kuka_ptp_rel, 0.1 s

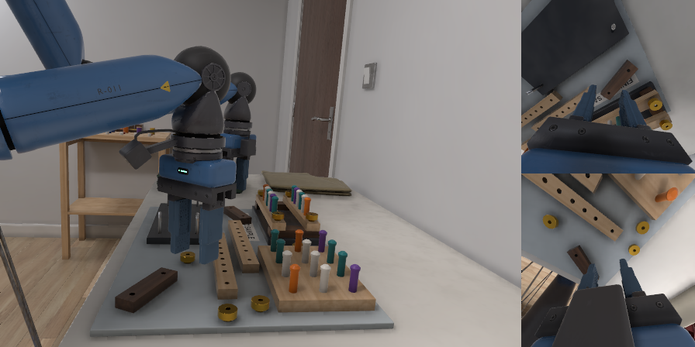R joints -9 -10 115 0 -105 -22, 367 -171 871, 0 -1 -100, 52 -85 1, 42. L joints -6 20 80 0 -100 -55, 553 168 874, 0 0 -100, 87 49 0, 42. Torso joints 745. Base. Camera 232 -641 1067, 43 89 -18, 90 -42 7

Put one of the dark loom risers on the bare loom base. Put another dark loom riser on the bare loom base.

R: PTP_REL {A1 -3.20, A2 -1.87, A3 0.30, A4 0.16, A5 1.60, A6 -0.48}
L: PTP_REL {A1 0.57, A2 0.92, A3 -2.70, A4 0.12, A5 1.50, A6 -7.57}
